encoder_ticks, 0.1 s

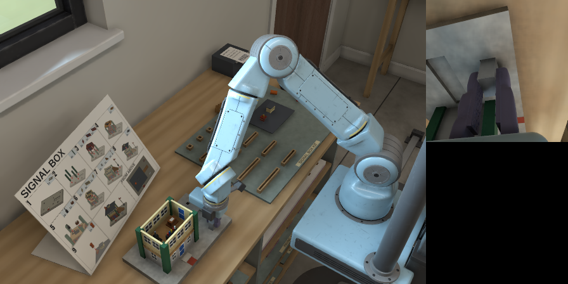R joints -15 44 40 119 -63 42 -8, 371 312 43, 1 -1 -100, -100 0 -1, 15. Torso joints 543. Base. Camera -74 943 1062, 43 -60 -68, -82 -58 0
1873,2553,2508,3403,1334,2526,1953,15,543,0,0,2048

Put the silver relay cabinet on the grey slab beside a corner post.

1872,2554,2507,3404,1333,2525,1955,30,543,0,0,2048
